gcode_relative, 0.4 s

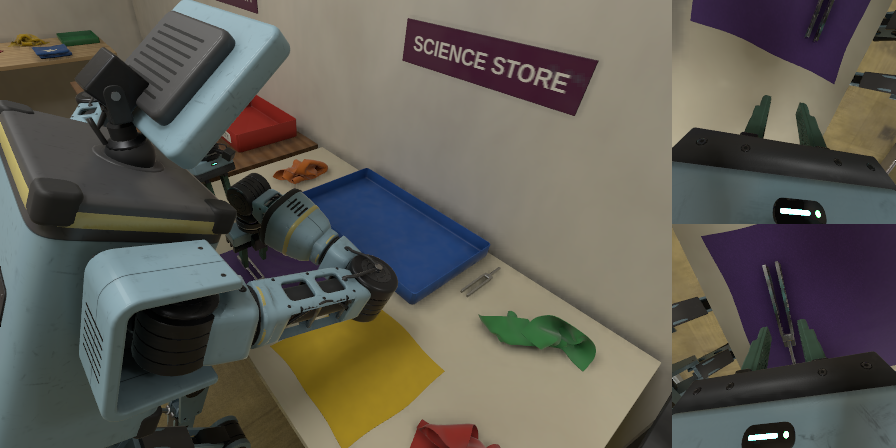R 325 33 69, 1 15 -99, 100 -7 0, 38. L 355 238 121, 1 -27 -96, -100 -8 1, 36. Base. Camera 20 -606 714, 53 59 -62, 76 -65 2

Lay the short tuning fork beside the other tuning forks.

T1 G91 G1 X2.1 Y-5.3 Z4.5 A0.0 B0.0 C-0.5 S37.5
